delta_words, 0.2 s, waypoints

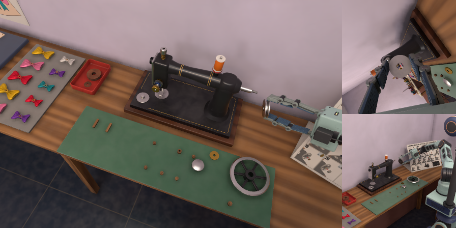R 342 571 401, -71 34 62, 11 92 -38, 53. Base. Camera 750, 5 84 54, 100 -6 0

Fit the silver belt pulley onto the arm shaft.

R right 6 up 6 away 17 tipnear 3 cw 5 tipleft 7 close 10
